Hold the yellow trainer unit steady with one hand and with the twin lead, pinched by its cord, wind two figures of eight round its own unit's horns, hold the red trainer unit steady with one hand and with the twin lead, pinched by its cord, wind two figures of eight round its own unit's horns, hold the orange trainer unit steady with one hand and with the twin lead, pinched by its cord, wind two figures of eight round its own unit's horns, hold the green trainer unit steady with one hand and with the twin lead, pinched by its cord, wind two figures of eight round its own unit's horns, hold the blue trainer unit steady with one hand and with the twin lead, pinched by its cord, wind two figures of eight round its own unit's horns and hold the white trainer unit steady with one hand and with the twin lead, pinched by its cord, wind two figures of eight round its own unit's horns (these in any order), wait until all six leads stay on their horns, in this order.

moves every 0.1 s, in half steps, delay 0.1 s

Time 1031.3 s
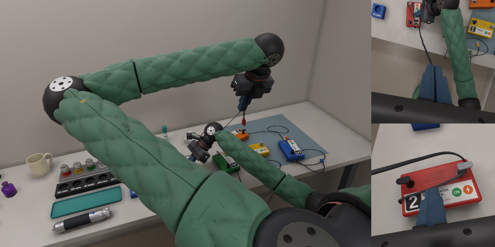C533 R480705467435569470458499591000e605698399 L537611430478594526594513531001e429565378

L513604491496500500500e502558516
L507608495496500500500
L504606496496500500500
L504598496
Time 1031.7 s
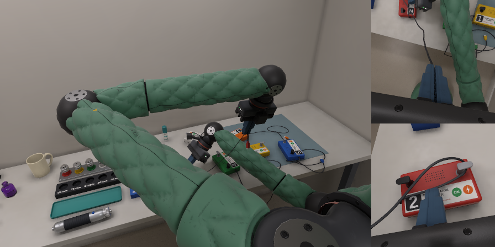C533 R480705467435570470458499591000e605698399 L539634429478595524594514530001e431576383

L504582498498502502500
L504558498
L504530496498500500500
hold
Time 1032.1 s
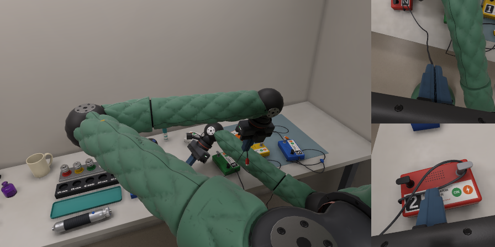C533 R480705467435569470458499591000e605698399 L539650429478595522594515529001e431587385

hold
hold
hold
L502498500
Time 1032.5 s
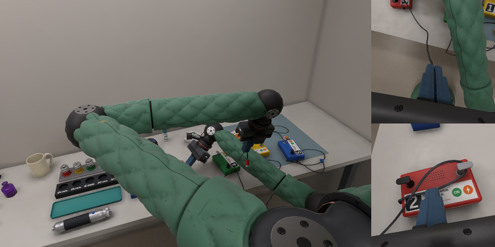C533 R480705467435570470458499591000e605698399 L539650428478595522594515530001e431588385

hold
L502500500
hold
L502498500
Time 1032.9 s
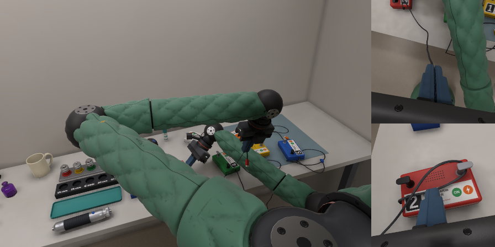C533 R480705467435569470458499591000e605698399 L539650429478595522594515530001e431588385

hold
hold
L474496483
L443494468500500502500e450498441
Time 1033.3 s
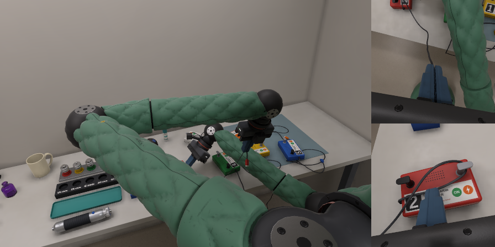C533 R480705467435569470458499591000e605698399 L539650429478595522594515530001e431588385

L418492455e434494415
L410492453500498502500e430496402
L405492450498498502500e429502390
L405492450498498504500e431502384
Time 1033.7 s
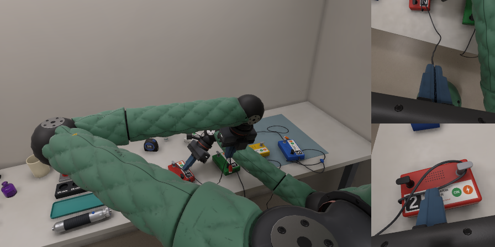C533 R480705467435570470458499591000e605698399 L521649420477595522594516530001e418587369

L405492450e440500379
L405494450498498504500
L402494454
L401496462
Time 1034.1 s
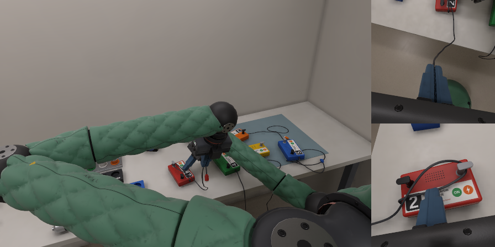C533 R480705467435569470458499591000e605698399 L500648410475595520593518531001e405586343

L399498470498498504500
L396500475e476506381
L395502481498498504500e480506383
L393502481e489508388
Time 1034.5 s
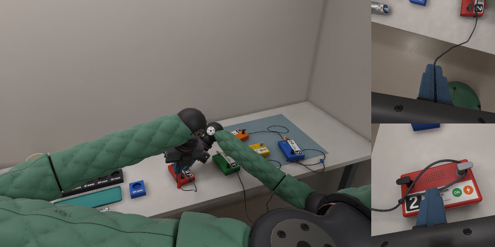C533 R480705467435570470458499591000e605698399 L480648404474595519593519531001e397588316

L395504481498498504500
L395498485
L403480506500500504500
L413458525500500504500
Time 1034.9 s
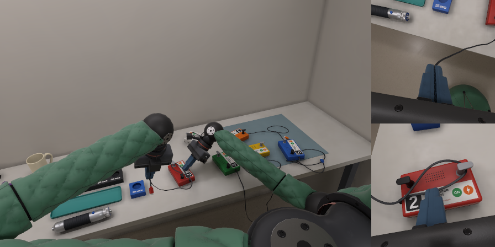C533 R480705467435570470458499591000e605698399 L454649401472594517592521532001e395590293

L419442542500498504500
R504514498 L425436549
L427436549498498504500
L431440545
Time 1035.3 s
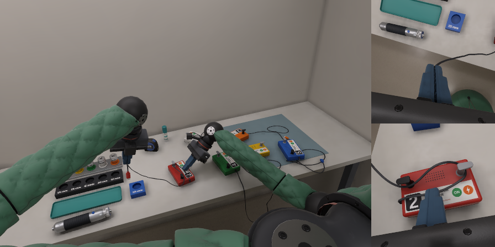C533 R480705467435569470458499591000e605698399 L439639409471594517592523532001e395588290

R502514496 L440446540e500486520
L457460528e501484514
L476472516e501494514
Le501500512
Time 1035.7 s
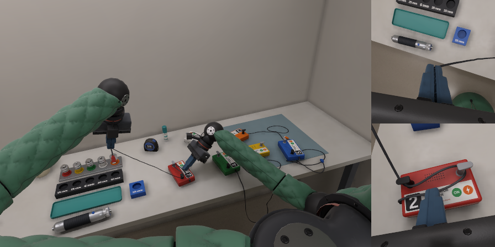C533 R480705467435569470458499591000e605698399 L425628418470594516591524533001e395585293

L502496498500500502500
hold
hold
hold
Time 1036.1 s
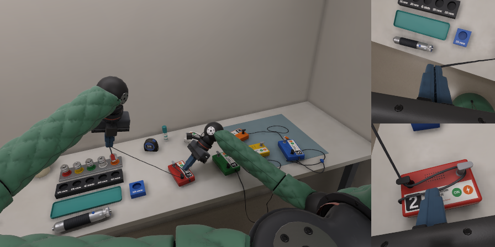C533 R480705467435569470458499591000e605698399 L425628418469594516591525533001e395585293

hold
hold
L518480524502500500500
L535462550504500498500
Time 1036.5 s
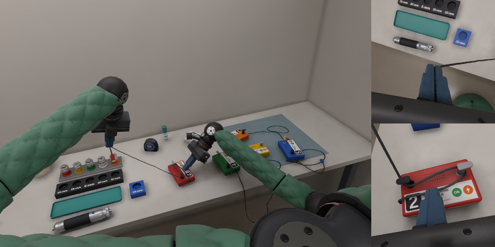C533 R480705467435569470458499591000e605698399 L425627418469594516591525533001e395585293

L549448573504500498500
R504514498 L554444580504500498500
L556442582506500499500e514470596
R502514496 L556440584506500497500
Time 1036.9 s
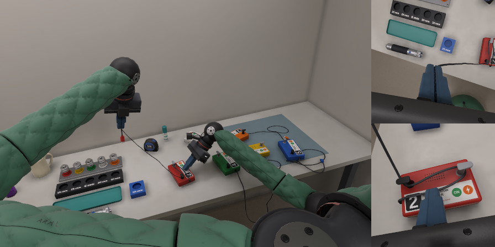C533 R480705467435569470458499591000e605698399 L435617434470594518592522533001e396581309

L556446586506502497500
L553458590506502497500
L552472598506502499500
L550482602506500499500e532484598
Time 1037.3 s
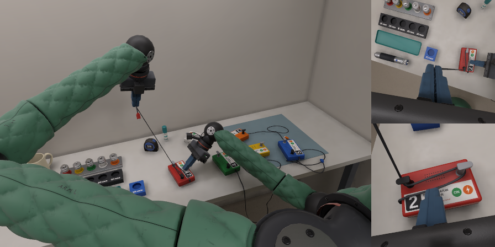C533 R480705467435570470458499591000e605698399 L446608453473594522592519534001e401575329

L550488602506500497500e536486596
L550490604508500497500
L550500600508502499500
L554506600506502499500
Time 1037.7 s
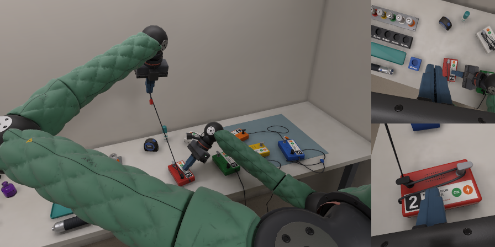C533 R480705467435569470458499591000e605698399 L456607474475593526593515534001e408572348

L556518598506500499500
L555526594508500497500e550512585
L557532594508502497500e554516586
L555532592508502499500e558520586
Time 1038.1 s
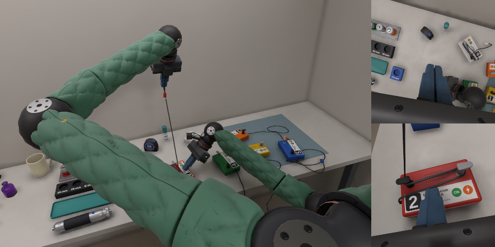C533 R480705467435569470458499591000e605698399 L467611493477593529593513534001e418573367

L549540591508500499500e558530582
L541550591506500497500e560534581
L529556587506500499500e557540570
L523564585508500499500e556542564
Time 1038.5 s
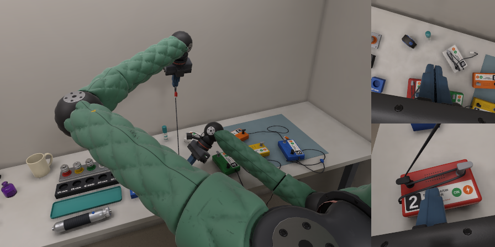C533 R480705467435569470458499591000e605698399 L477622515479592533593509534001e430577382

L522572579508500499500e556548562
L521578572508500499500e555552556
L520586562e553554550
L515594550506500499500e546560543
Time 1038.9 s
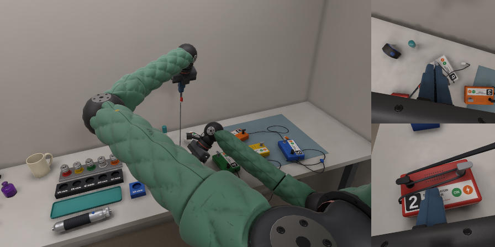C533 R480705467435569470458499591000e605698399 L482638531480591537593506535001e440585394

L511598531e535564530
L505610513504500498500e524568519
L504612504e523570514
L502604502504500500500e523564514
